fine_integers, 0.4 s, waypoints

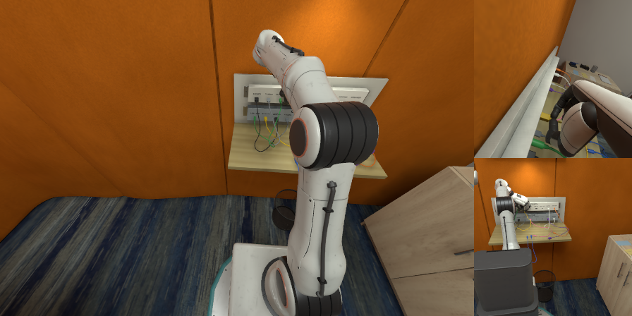R 708 -52 1039, 28 -7 -96, -12 -99 4, 0, tips 23 56 154, 26 76 155, 10 61 94, -15 59 84, -31 57 76. Base. Camera 20 162 1418, 67 4 -74, 7 -100 0
70771,-5220,103871,30475,-1785,4393,0,2307,5592,15380,2646,7625,15534,952,6143,9406,-1450,5939,8386,-3079,5724,7597,0,0,0

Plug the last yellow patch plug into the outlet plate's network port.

70288,-5151,103912,30540,-1726,4185,450,2443,4868,15440,2546,8625,15634,877,6190,10539,-1453,5775,9400,-2975,5548,8449,-60,7,0
